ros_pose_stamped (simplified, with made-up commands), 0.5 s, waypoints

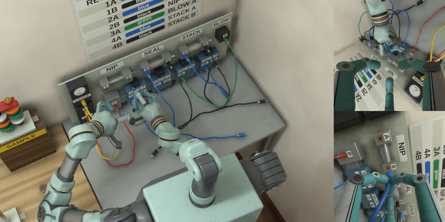R 631 -26 225, 99 16 -4, 14 -68 72, 5, tips 0 -12 133, 9 6 133, -8 5 133. L 507 87 332, 50 -63 -60, -39 45 -80, 42, tips 0 28 133, 25 -15 133, -25 -14 132. Base. Camera -330 243 1761, 47 -19 -86, -39 -92 -1
right_pose: {position: {x: 0.6309, y: -0.0261, z: 0.2253}, orientation: {x: 0.639, y: 0.334, z: 0.657, w: 0.220}}
right_gripper: {position: 0.0050}
right_thumb: {thumb_x: 0.0000, thumb_y: -0.0116, thumb_z: 0.1331}
right_index: {index_x: 0.0089, index_y: 0.0060, index_z: 0.1335}
right_middle: {middle_x: -0.0078, middle_y: 0.0049, middle_z: 0.1333}
left_pose: {position: {x: 0.5074, y: 0.0873, z: 0.3319}, orientation: {x: -0.305, y: 0.839, z: -0.426, w: 0.143}}
left_gripper: {position: 0.0418}
left_thumb: {thumb_x: 0.0000, thumb_y: 0.0285, thumb_z: 0.1326}
left_index: {index_x: 0.0252, index_y: -0.0148, index_z: 0.1327}
left_middle: {middle_x: -0.0253, middle_y: -0.0140, middle_z: 0.1323}
base: {forward: 0.0000, left: 0.0000, turn_left: 0.000}

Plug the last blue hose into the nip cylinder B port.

right_pose: {position: {x: 0.6651, y: -0.0244, z: 0.2154}, orientation: {x: 0.640, y: 0.299, z: 0.665, w: 0.242}}
right_gripper: {position: 0.0075}
right_thumb: {thumb_x: 0.0000, thumb_y: 0.0054, thumb_z: 0.1199}
right_index: {index_x: -0.0130, index_y: -0.0069, index_z: 0.1123}
right_middle: {middle_x: 0.0133, middle_y: -0.0079, middle_z: 0.1121}
left_pose: {position: {x: 0.4944, y: 0.1046, z: 0.3293}, orientation: {x: -0.426, y: 0.709, z: -0.551, w: 0.108}}
left_gripper: {position: 0.0419}
left_thumb: {thumb_x: 0.0000, thumb_y: 0.0284, thumb_z: 0.1326}
left_index: {index_x: 0.0253, index_y: -0.0152, index_z: 0.1332}
left_middle: {middle_x: -0.0257, middle_y: -0.0145, middle_z: 0.1322}
base: {forward: 0.0000, left: 0.0003, turn_left: 0.000}
